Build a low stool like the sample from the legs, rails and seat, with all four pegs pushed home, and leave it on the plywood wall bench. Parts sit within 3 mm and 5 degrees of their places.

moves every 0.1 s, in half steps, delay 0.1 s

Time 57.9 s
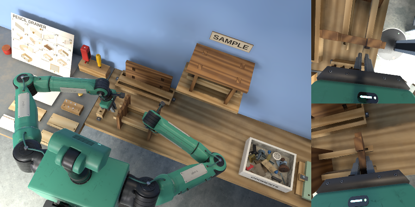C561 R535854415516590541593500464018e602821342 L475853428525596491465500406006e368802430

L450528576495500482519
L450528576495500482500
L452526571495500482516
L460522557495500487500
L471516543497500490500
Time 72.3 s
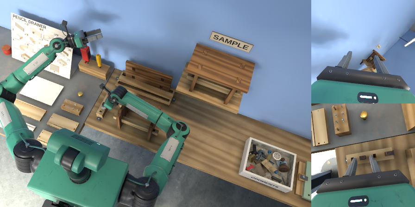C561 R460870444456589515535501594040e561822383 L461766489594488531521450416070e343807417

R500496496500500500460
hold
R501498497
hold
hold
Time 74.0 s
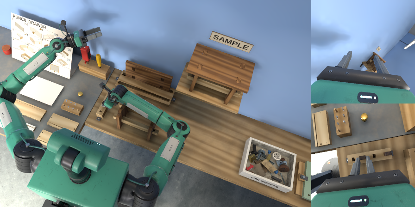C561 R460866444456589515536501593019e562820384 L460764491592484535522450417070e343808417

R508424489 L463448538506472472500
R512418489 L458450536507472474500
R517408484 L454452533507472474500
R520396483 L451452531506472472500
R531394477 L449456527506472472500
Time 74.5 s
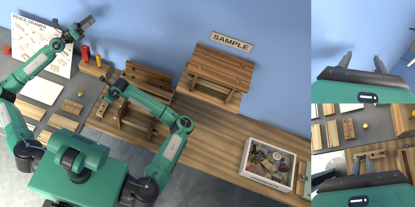C561 R462846442456589515536501593019e565810385 L450751502576462553530447420070e343807417

R545402469 L445458525506472472500
R565424461 L443464521504472473500
R582444454 L447472519499476473500
R594466450502500499500 L460490523489484474500
R599486447 L476508527475494475500
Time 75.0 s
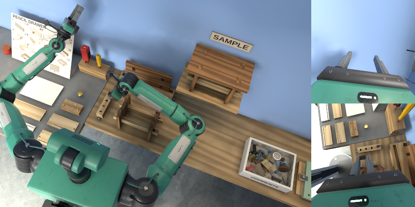C561 R476823434456589516536501593019e577799380 L436742509550445567534442426070e343807416

R601498447e579498427 L481522528469498476500
R602498448 L483528527468498478500
R602498448 L484534529467496481500
R602500448500500500500 L485540528466496482500
R599500447 L488546524465496485500
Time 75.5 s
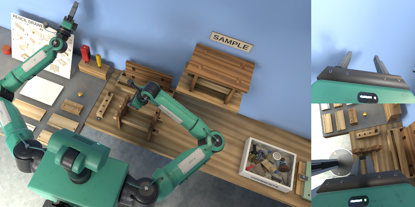C561 R502821421457589517536500593019e598799360 L430748517536455582523419446070e342803417

R602498448 L491550521463496486500
R600498449 L491552518463498486500
R599500447500500500500 L494558514462498488500
R597506448 L494560510461498491500
R592518451e531490395 L496564505461498491500
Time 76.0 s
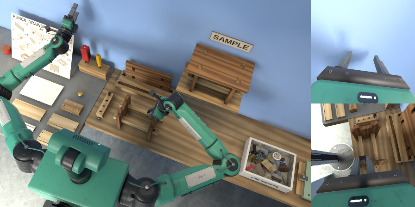C561 R528821408456588517536500593019e612799333 L427762524529480594512404476070e341799417

R563550462 L496564502462498493500
R531582477 L499568498460498494500
R504596491502500499500 L501570493459498495500
R492590498 L502568487460500497500
R488574499 L503566480461502496500
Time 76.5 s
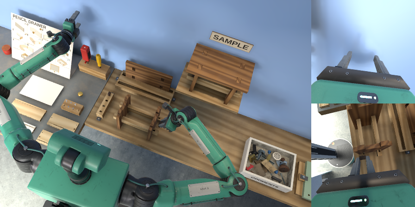C561 R541836400456588517536500593019e616801314 L427779524527512596507401511070e340795417

R488554499 L503562476462502497500
R493528499 L506552477468502499500e501490502
R497508499 L505538479475502500500e501490502
L502520487486502499500e501492502
Re499498507 Le504498500
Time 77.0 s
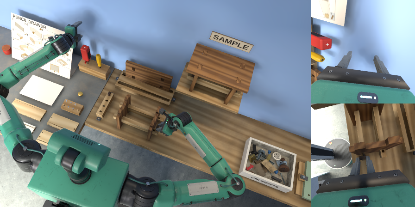C561 R539849400456588518536499593019e616805314 L428794520528540587505408540070e339793417

L499498498
hold
hold
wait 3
L497498499
R497498499
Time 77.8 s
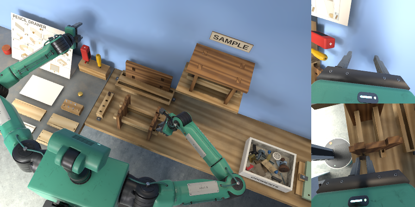C561 R539849401456588518536499593019e616805314 L428795519529542586505409542070e339792417

L496498497
hold
hold
hold
R488504502498500501500
R477510508
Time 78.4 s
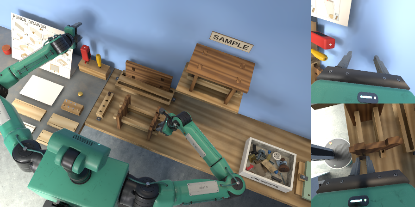C561 R539849401456588518536499593019e616805314 L427795519529542586505409542070e339792416

R480518506497498499500
R492520502
R497514499500500500500
hold
hold
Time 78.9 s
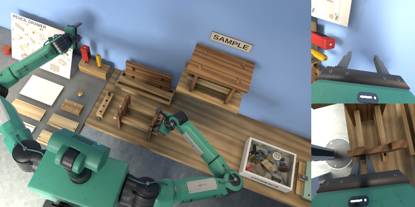C561 R536853402456589516535501594019e614807318 L427795519529542586505409542070e339792416

R501498497
hold
hold
R499510498
R499520498500500500510
R499516498
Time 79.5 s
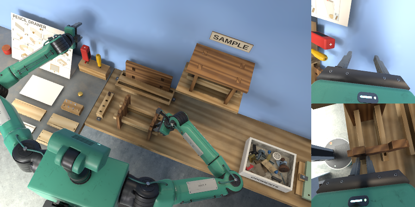C561 R536853402456588516536501593019e614808318 L427795519529542586505409542070e339792416

hold
hold
R498496496499500498500 L499496498
R500482496495500487500
R501468497490500473500
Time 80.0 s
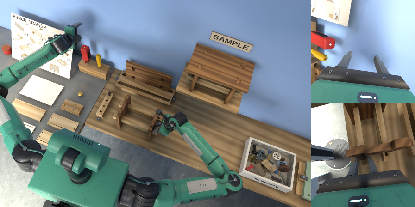C561 R536856402457589516536501593029e614808318 L427795519529542586505409542070e339792416

R502466499487500466500
R502474499487500466500
R501484497492500477500
hold
hold
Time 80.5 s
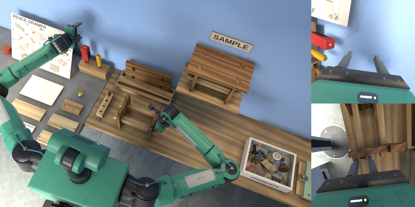C561 R536849402479598507536501593029e612805331 L427795520529542586505409542070e339792416

R501500497501500502471
hold
R499498498500500500500
R499498498
R499500498
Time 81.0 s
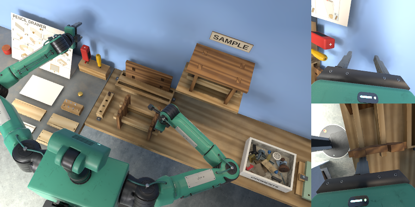C561 R536849402480598507536501593000e612805331 L427795519529542586505409542070e339792416

R499512498
R497526499
R497534499
R499534498
R499528498
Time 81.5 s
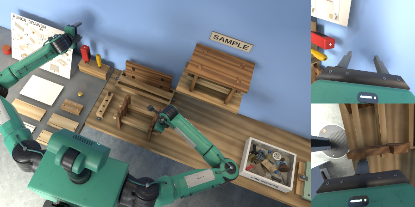C561 R536853402480598507536500593000e611807331 L427795519529541586505409542070e339792416

hold
hold
hold
R498512496
R498522496e497502504
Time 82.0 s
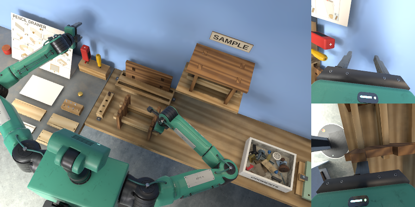C561 R536856402480598507536501593000e611808331 L427795519529542586505409542070e339792416

R499526498
R497524499
R497518499
hold
hold
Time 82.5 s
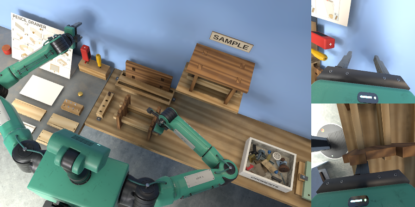C561 R536859402480598508536500593000e611808331 L427795519529541586505409542070e339792416

R504490495 L502514492491500500500
R511464494500500500510 L504528482482502500500
R512440498501500502509 L506540469472504499500
R510426502502500504530 L505546459467504497500
R507412512504500507500 L508552451463506499500
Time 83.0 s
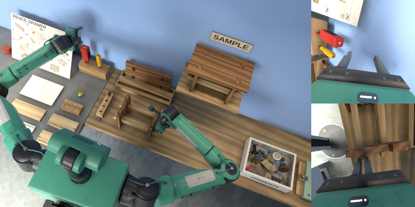C561 R538851402479597507536501593008e612806330 L428802515530553579505416555070e339792416

R501406522503500510500 L510552450462508500500
R472420542504500512500 L510546447462508500500
R442444558504498512500 L511542444463508499500
R418470566505498509500 L511538440462510497500
R409488567504500507500e450504597 L511534435462512497500
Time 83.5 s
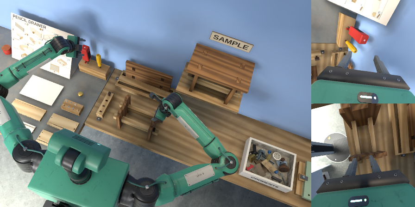C561 R531832413470595510535501594039e610801338 L430815502535576555509439578070e339792416

R404498567504500507500e447506592 L512526433464514496500
R406500566504500507500 L513522430464514496500
R406500566504500507500 L512518428464514496500e504502503
R407500568504500507500 L512512428464516496500e504500503
R407500568504500507500 L512506428466516495500e504500503
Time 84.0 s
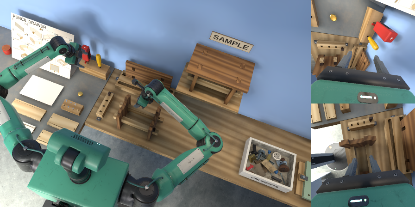C561 R506832431465593512535501594039e595803362 L433821485542588523518467593070e339793416

R406500566504500507500 L513502425466516495500
R408500565504502507500 L513496425465518494500
R408502565505502509500 L510490429467518493500
R413518567504500507500 L508488439473514492500
R423540564504500507500 L507488453481512494500
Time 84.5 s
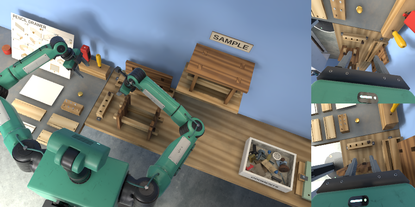C561 R482833449459590515535501594039e575804380 L435821467547588490531494595070e339794416

R442568553 L504492473489508497500
R461588541
R476594531
R484590522
R495574512
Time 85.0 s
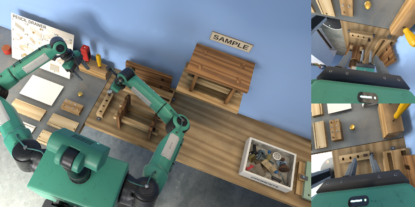C561 R469853461457589515535501594039e559812387 L436820463548586482535500594070e339795416

R499556503
R504532498
hold
hold
hold
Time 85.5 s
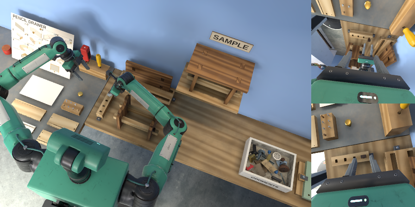C561 R468863462457589516535500594039e557818387 L436820463548586482535500594070e339795416

hold
hold
hold
R503496496 L504498495
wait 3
R499516498
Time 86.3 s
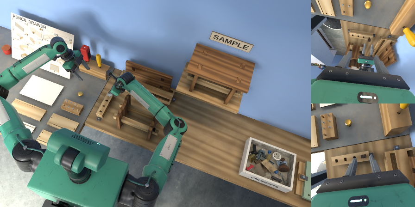C561 R468863462457589516535500594039e557818386 L436820462548586482535500594070e339795416

R496532502
R496538500499500503500
R496530500
R497516499
R499504498
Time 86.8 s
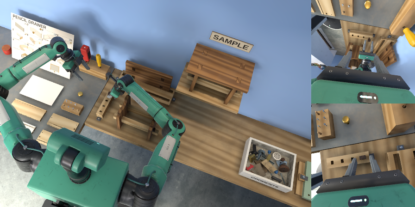C561 R467870463456588515535501594039e556821386 L436820463548586482535500594070e339795416

hold
R503498496500500500460
R503498496
hold
hold
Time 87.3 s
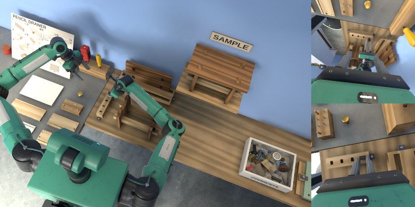C561 R467870463456589515535501594019e555821386 L436820462548586482535500594070e339795416

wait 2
R501472497
R501446497
R503430496
R505428493
R508424489
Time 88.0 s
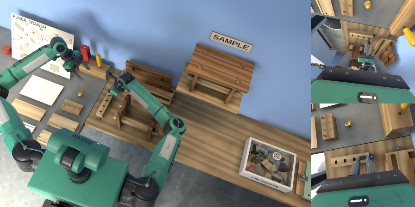C561 R467862463456589515535501594019e556817387 L436820462548586482535500594070e339795416

R510416485
R515406481
R520394478
R530394471
R545402465
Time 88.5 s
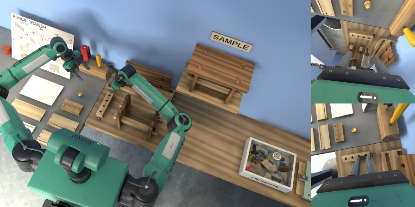C561 R470839459456588516535501594019e561807388 L436820462548586482535500594070e339795416

R564424455
R581446448
R593470444500500500500
R599486443
R600496440
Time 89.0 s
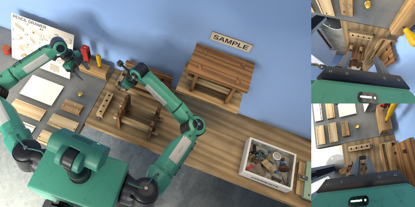C561 R487822448456588516536501593019e578799379 L436820462548586482535500594070e339795416

R600498440
R598500441
R601500442500500500500
R598500441
R600500440
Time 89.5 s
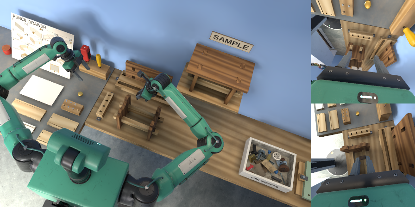C561 R513821434456588516536500593019e597801360 L436820462548586482535500594070e339795416

R598498441502500499500
R599500443
R598508446
R590522452
R563556473
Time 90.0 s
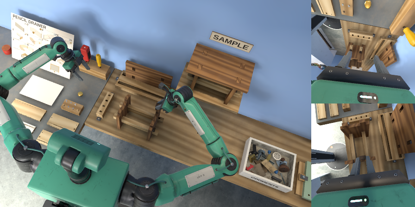C561 R539822419456588517536499593019e611801335 L437820462548586482535500594070e339795416

R534586496 L499500498
R510596515
R500588521
R494572519
R494554514
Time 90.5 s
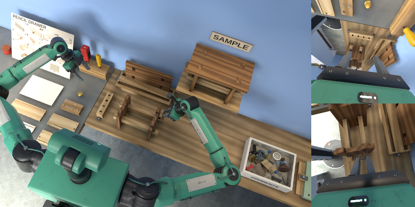C561 R547841418456588517535500594019e612808326 L437821462548586482535500594070e339795416

R495528507
R498508501
hold
hold
hold
hold
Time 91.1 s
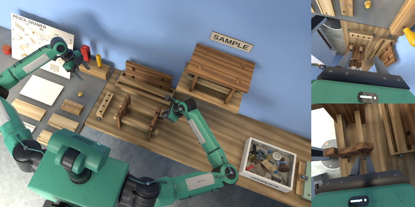C561 R547849420456588517536500593019e611811327 L436821462548586482535500594070e339795416

hold
R497498499
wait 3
R488502502
R477508508499500503500
R479516507
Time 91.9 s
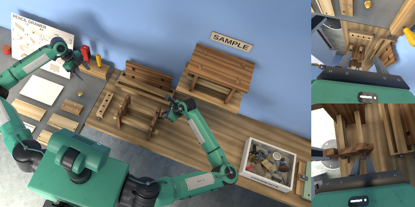C561 R546849421456588517536500593019e611811328 L437820462548586482535500594070e339795416

R491522500
R498514496
hold
hold
hold
